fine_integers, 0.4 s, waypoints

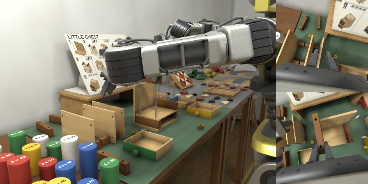R 408 65 221, 47 0 -88, 1 -100 0, 17. L 541 215 175, 57 1 -82, 1 -100 0, 26. Base. Camera -81 825 383, 59 -77 -23, -79 -61 0
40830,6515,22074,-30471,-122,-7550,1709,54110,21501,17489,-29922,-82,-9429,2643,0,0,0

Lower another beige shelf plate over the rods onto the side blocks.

40796,6526,20856,-30448,-250,-7540,16,54170,21552,11595,-29903,-229,-9399,2643,-10,-5,0
